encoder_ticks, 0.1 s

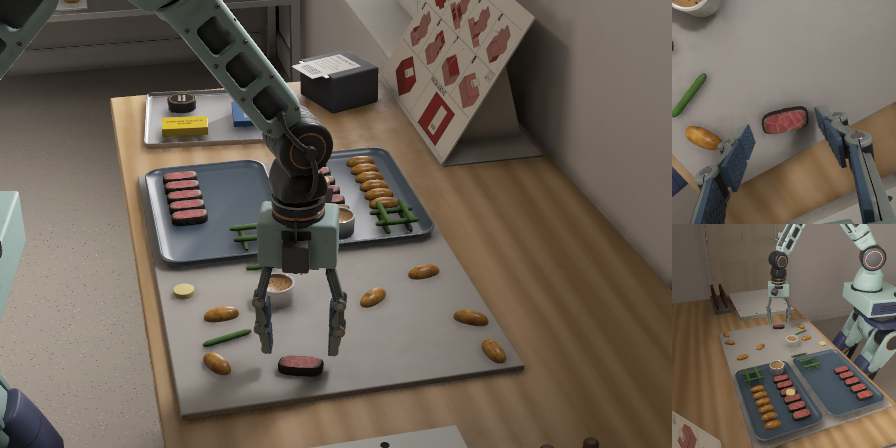R joints 22 35 24 116 -24 34 -64, 464 -16 60, 0 1 -100, 99 -14 0, 72. Torso joints 383. Base. Camera 410 -1186 894, 7 87 -50, 100 -8 0
2302,2448,2322,3369,1772,2430,1325,72,383,0,0,2048

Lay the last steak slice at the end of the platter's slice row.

2297,2452,2313,3369,1765,2420,1333,72,383,0,0,2048
